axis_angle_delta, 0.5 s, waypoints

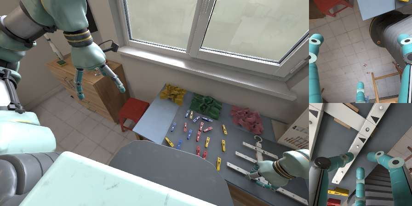R 282 -440 45, -11 3 -99, -97 20 11, 31, tips 0 -23 147, 20 12 147, -20 12 147. L 339 299 419, 0 0 -100, 0 -100 0, 142, tips 0 82 147, 71 -41 147, -71 -41 147. Base. Camera 99 21 678, 62 18 -76, 28 -96 0

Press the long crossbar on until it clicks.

right position: -1.8 -5.5 0.2; rotation: 0.17 0.99 -0.02 3.7; thumb: 0.0 0.0 0.0; index: 0.0 0.0 0.0; middle: 0.0 0.0 0.0
left position: 0.0 0.0 0.0
base: 0.0 0.0 0.0
